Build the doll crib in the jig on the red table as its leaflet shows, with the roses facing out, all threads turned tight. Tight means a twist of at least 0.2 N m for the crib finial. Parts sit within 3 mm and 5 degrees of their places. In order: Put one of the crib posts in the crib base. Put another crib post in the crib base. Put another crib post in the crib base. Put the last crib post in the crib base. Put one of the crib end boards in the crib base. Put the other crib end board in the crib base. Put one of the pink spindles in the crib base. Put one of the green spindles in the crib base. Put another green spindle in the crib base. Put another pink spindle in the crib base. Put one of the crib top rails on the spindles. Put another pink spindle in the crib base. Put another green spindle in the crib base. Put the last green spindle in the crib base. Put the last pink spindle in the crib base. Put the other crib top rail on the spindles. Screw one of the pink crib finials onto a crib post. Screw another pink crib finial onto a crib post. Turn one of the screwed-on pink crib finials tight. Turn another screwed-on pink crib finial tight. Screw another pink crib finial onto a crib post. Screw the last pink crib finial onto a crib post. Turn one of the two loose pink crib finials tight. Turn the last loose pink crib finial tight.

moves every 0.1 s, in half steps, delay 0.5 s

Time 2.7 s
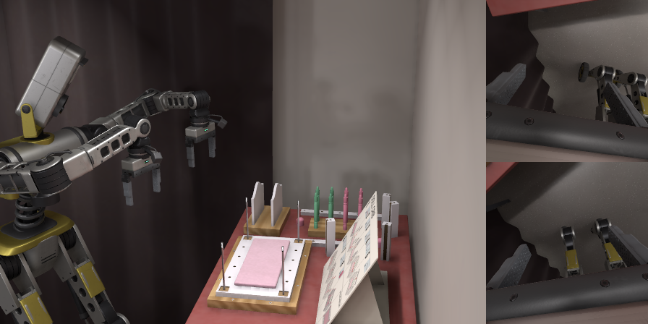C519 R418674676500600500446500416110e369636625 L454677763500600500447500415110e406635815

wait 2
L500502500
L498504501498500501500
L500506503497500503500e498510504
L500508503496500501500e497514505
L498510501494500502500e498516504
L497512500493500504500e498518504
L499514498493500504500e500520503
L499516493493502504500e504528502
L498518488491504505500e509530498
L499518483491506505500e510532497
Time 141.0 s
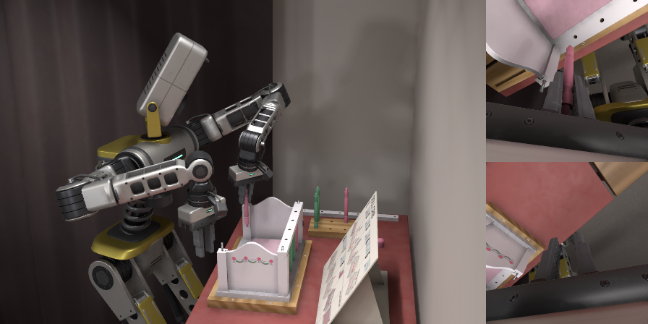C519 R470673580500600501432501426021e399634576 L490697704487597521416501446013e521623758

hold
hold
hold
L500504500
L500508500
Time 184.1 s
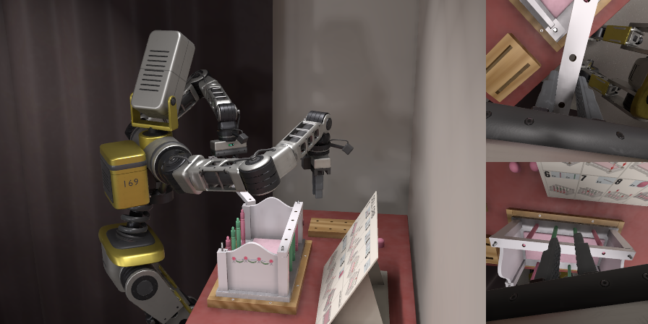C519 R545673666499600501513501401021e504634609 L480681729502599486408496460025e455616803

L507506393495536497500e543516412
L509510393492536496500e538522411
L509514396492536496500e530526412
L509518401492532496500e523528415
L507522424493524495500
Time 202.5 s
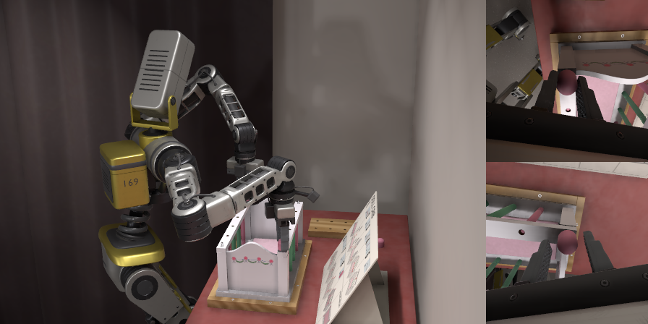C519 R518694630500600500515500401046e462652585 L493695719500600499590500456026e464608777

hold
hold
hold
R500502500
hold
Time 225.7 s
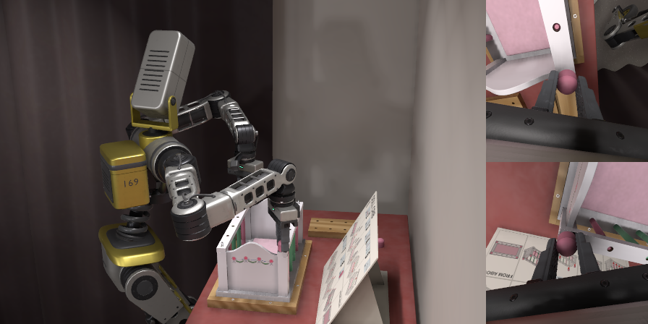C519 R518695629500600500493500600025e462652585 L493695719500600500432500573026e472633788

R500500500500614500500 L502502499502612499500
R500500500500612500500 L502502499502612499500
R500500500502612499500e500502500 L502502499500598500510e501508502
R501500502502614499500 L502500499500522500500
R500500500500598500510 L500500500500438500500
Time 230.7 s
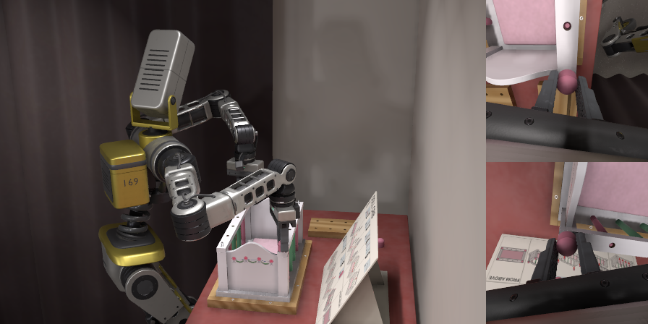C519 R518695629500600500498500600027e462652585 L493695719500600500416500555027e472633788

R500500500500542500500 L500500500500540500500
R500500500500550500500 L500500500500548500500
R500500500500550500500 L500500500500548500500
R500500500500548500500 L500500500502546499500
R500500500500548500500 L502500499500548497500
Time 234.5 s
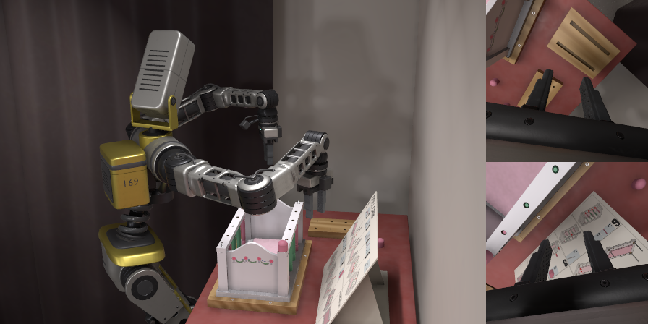C519 R547688667500600500564500577046e507645611 L515676759499600499479500598039e460630806

R557566567500474497500 L522498536502488499500
R551574561500476497500 L511498517
R544582552500478497500
R532590538500484497500
R522592523502490499500
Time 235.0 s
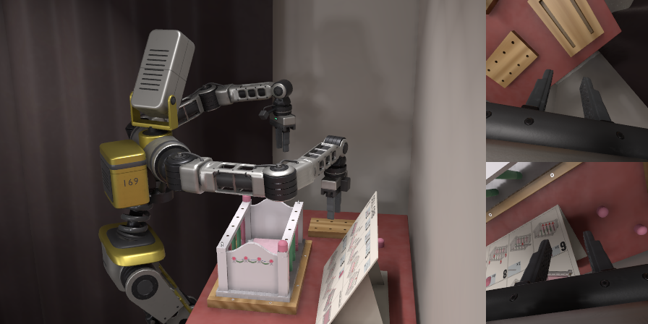C519 R562699688499600500539500592046e520648633 L528673783499600499455500589039e461630805

R511576509
R504550499
R502524496
hold
hold
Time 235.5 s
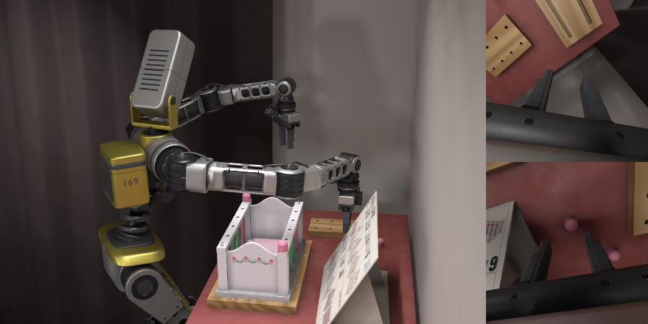C519 R573721702499600500521500598046e523658652 L530673786500600500452500588039e461631805

R500500500
R500502500
R500516497
R499534496
R500542497
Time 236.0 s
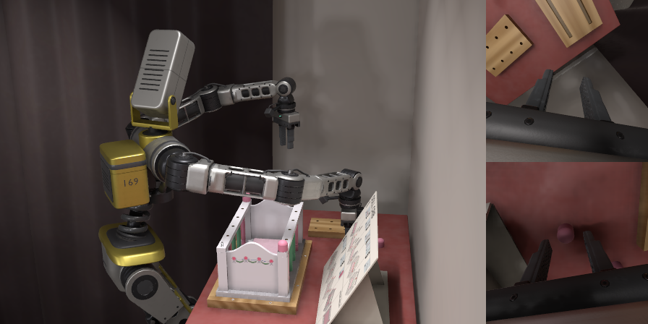C519 R574730703500600500520500598046e523661654 L530673786500600500452500588039e461631805

R500540500
R498526501
R500508500
hold
R500500500499500498460
R500500500499500498460
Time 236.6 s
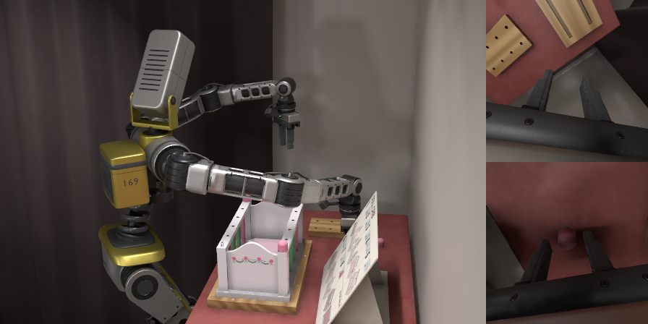C519 R574737702500600500521500598046e522665655 L530673786500600500452500588039e461631805

R500500500500498500468
hold
R500498500
R497486503
R494472508500496500500
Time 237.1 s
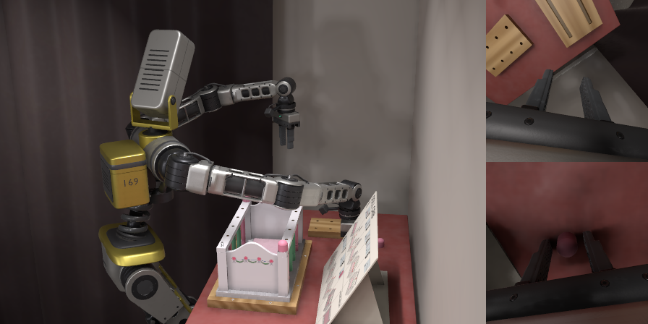C519 R574739702500600500520500598026e522665655 L530673786500600500452500588039e461631805

R482456525500484500500
R468446543500474500500
R459444550500466500500
R456446553500464500500
R453448553500464500500
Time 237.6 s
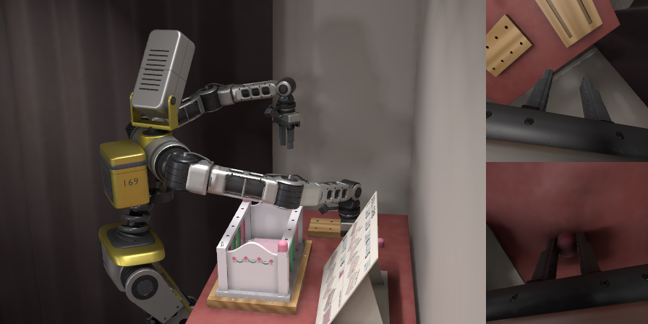C519 R574737703500600500519500598026e523664654 L530673786500600500452500588039e461631805

R450448550500464500500
R449450545501462502500
R447452542500462503500
R445452541498464501500
R444452539500464500500
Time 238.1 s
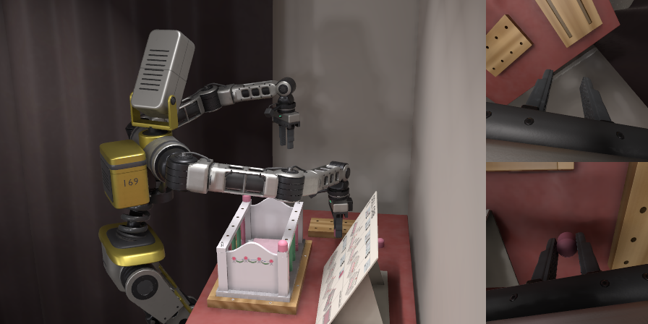C519 R564723714501600500492500600026e524658655 L530673786500600500452500588039e461631805

R443452535500464500500
R442452530500464500500
R438452529500464500500
R437454527498464501500e499468517
R437454524498462501500e498470520
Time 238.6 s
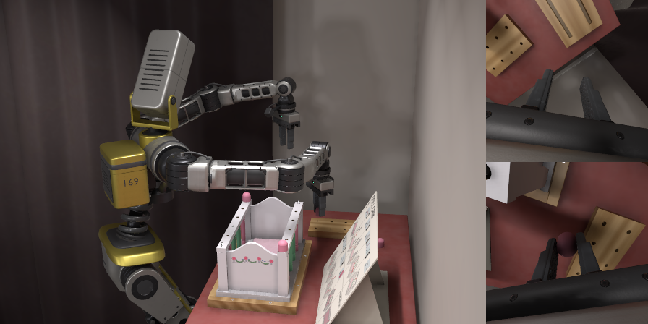C519 R550710726501600500459500591026e524652659 L530673786500600500452500588039e461631805

R437454521500462500500
R434454518501464502500
R432456515500464503500
R432456512498464501500
R435460510500468500500
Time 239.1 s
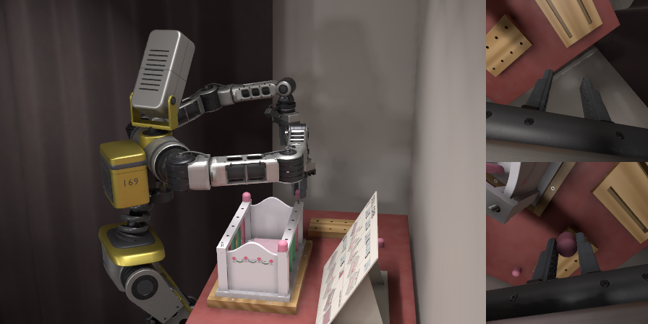C519 R534697734501600500431501572026e524645663 L530673786500600500452500588039e461631805

R450468506500476500500
R469480503500484500500
R486490502
hold
hold
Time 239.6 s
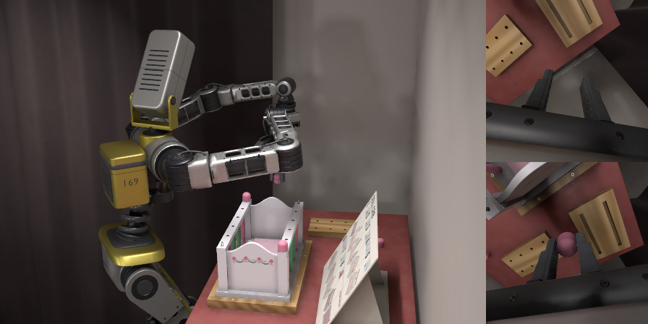C519 R516685738501600500411500545026e523639667 L530673786500600500452500588039e461631805

hold
B500500498
B500500493
B500500485
B499500476
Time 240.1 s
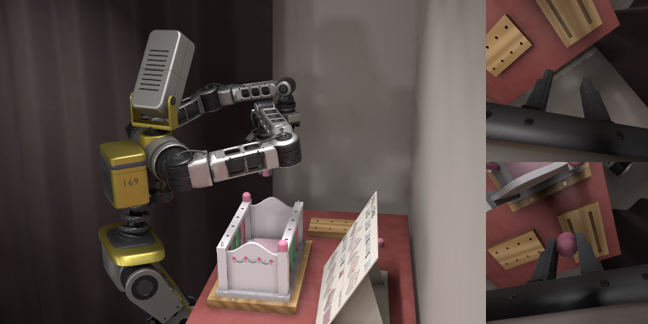C519 R510681738501600500407500536026e523638668 L530673786500600500452500588039e461631805

L500500497 B499500467
B499500460
B499500453
B498500446
R499500498 B498500439
L502500499 B498500434
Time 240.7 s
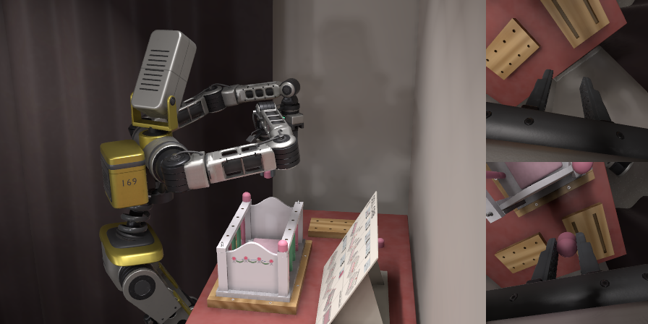C519 R512681732501600500409500543026e520638661 L535673778500600500458500591039e468631801

R500500497 L502500499 B498500429
B498500425
B498500422
B497500419
B497500417
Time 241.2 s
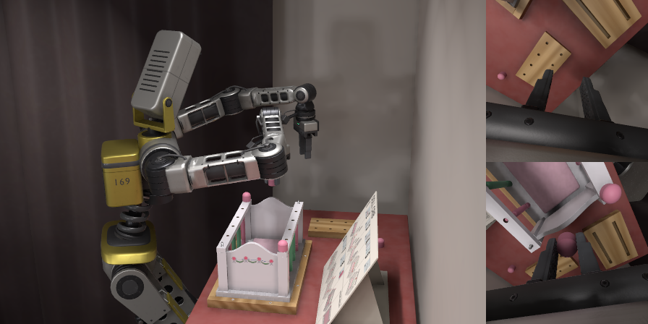C519 R514681711501600500420500560026e508638640 L547673751500600500478500598039e486631788

L499500498 B497501416
B498501416
L500500500 B498500416
B498500418
B498500421
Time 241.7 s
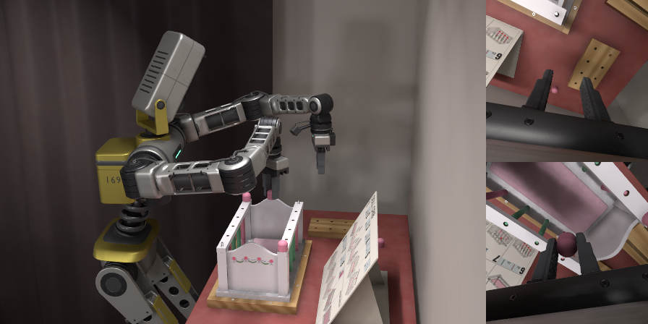C519 R511681681501600500441500581026e484638615 L553673710500600500507500600039e506631763

B498500424
B498500427
B498500432
B498500438
R501500502 L501500502 B498500444
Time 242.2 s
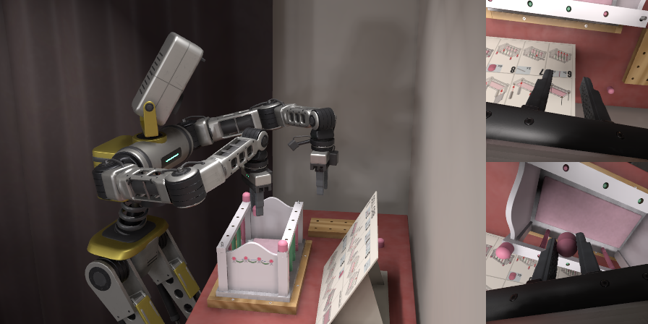C519 R498681653501600500469500595026e452638598 L547673667500600500537500593039e518631732

L501500502 B498500451
B499500458
L501500502 B499500465
L501500502 B499500473
R501500502 B499500481
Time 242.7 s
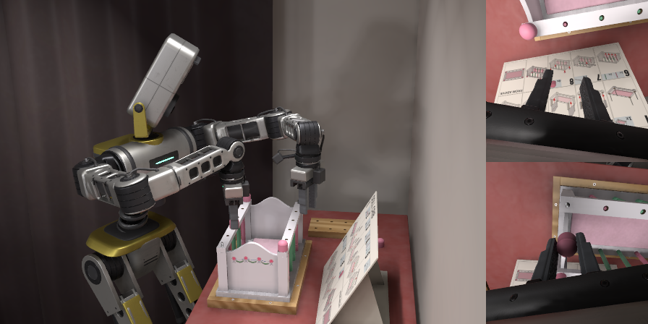C519 R482681634501600500493500600026e424638592 L533673636500600500559500581039e521631706

B500500490
L501500502 B502500492
B509500483
B517500469
B522500462
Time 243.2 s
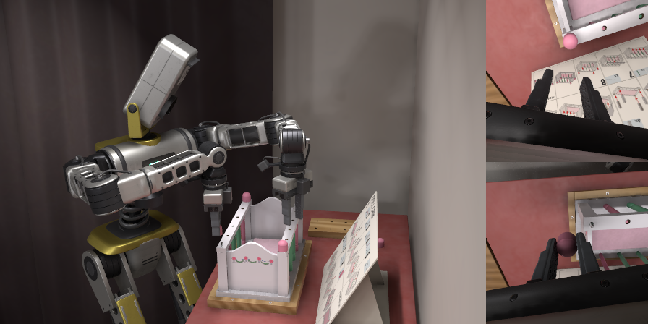C519 R473681627501600500505500600026e410638592 L524673623500600500568500573039e520631693

B518499467
L500500500 B509499483
R498498504500498500500 L500498503
L501498504
hold
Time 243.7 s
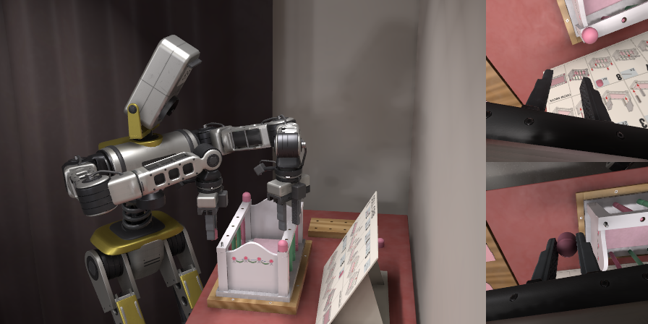C519 R470681617501600499513500599026e405638588 L521673609500600500574500567039e523631680

hold
hold
hold
R503500510500494500500
R505500522500488500500
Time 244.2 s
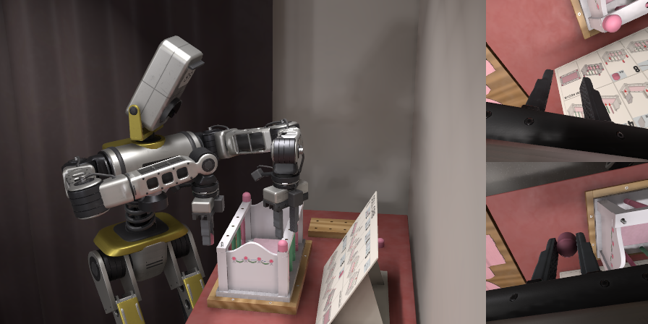C519 R469681614500600500515500599026e403638587 L519673604500600500576500565039e524631675

R512502539500478500500
R517504554500470500500
R519506560500466500500
R519508563502466499500
R519514563502466499500
R518520558500468500500
